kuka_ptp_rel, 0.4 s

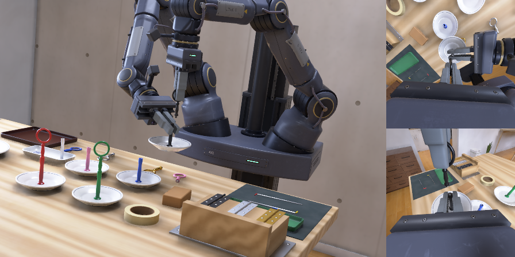R joints 3 34 -5 110 87 44 36, 537 -76 935, 47 80 -38, 86 -51 1, 9. L joints -49 58 -37 48 12 89 159, 535 -68 1022, 0 0 -100, -71 -70 0, 4. Torso joints 455. Camera 1753 424 1223, -92 -34 -21, -36 92 12

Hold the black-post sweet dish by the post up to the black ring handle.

R: PTP_REL {A1 -0.12, A2 0.04, A3 0.08, A4 0.06, A5 -0.03, A6 -0.09, A7 0.03}
R: GRIP(0.1)
L: PTP_REL {A1 0.12, A2 0.62, A3 0.15, A4 -0.82, A5 0.15, A6 0.20, A7 0.31}
L: GRIP(0.0)
